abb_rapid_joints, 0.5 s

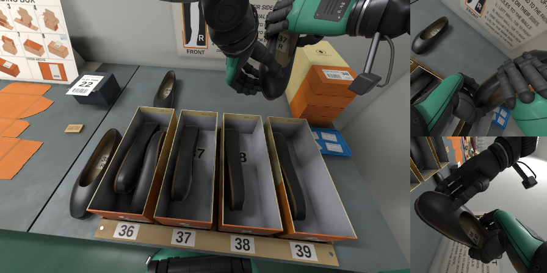R joints 99 84 -72 126 83 -31 -38, 560 -220 262, 81 -4 -59, 24 93 26, 49, tips 14 12 124, 21 77 125, 4 75 125, -12 74 122, -28 88 110. L joints 129 16 -102 102 90 -50 150, 484 -180 212, -3 -86 -51, -69 -35 63, 30, tips 15 -23 124, 21 -68 125, 3 -67 125, -13 -66 122, -27 -65 110. Torso joints 173. Base. Head -5 41. Camera 175 -7 407, 60 -6 -80, -8 -100 2
T_ROB_R: MoveAbsJ [98.7,84.1,-71.8,125.6,83.2,-31.3,-37.9], vmax, fine, tool0;
T_ROB_R: g_MoveTo 48.5;
T_ROB_R: Set_thumb [14.2,12.2,124.2];
T_ROB_R: Set_index [21.3,76.6,125.5];
T_ROB_R: Set_middle [4.5,74.8,125.4];
T_ROB_R: Set_ring [-12.3,74.1,122.1];
T_ROB_R: Set_little [-27.8,87.7,109.7];
T_ROB_L: MoveAbsJ [129.0,16.2,-101.8,102.2,90.3,-50.4,149.8], vmax, fine, tool0;
T_ROB_L: g_MoveTo 29.7;
T_ROB_L: Set_thumb [15.0,-23.1,124.1];
T_ROB_L: Set_index [21.4,-68.3,125.2];
T_ROB_L: Set_middle [3.4,-67.3,125.1];
T_ROB_L: Set_ring [-12.8,-66.1,122.0];
T_ROB_L: Set_little [-27.3,-64.5,109.5];
Set_torso [173.3];
Set_base [0.0,0.0,0.0];
Set_head [-4.6,40.7];

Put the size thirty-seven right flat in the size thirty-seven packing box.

T_ROB_R: MoveAbsJ [99.2,84.5,-71.3,126.1,83.6,-32.1,-37.6], vmax, fine, tool0;
T_ROB_R: g_MoveTo 51.0;
T_ROB_R: Set_thumb [14.2,11.0,124.3];
T_ROB_R: Set_index [21.4,77.6,125.5];
T_ROB_R: Set_middle [4.5,75.9,125.4];
T_ROB_R: Set_ring [-12.4,76.6,122.1];
T_ROB_R: Set_little [-27.9,88.8,109.7];
T_ROB_L: MoveAbsJ [128.9,16.2,-101.7,102.2,90.2,-50.4,149.9], vmax, fine, tool0;
T_ROB_L: g_MoveTo 14.5;
T_ROB_L: Set_thumb [18.8,-57.8,111.1];
T_ROB_L: Set_index [20.7,-48.4,119.2];
T_ROB_L: Set_middle [3.9,-57.5,121.3];
T_ROB_L: Set_ring [-12.3,-59.8,120.2];
T_ROB_L: Set_little [-27.3,-63.9,109.5];
Set_base [0.1,0.0,0.0];
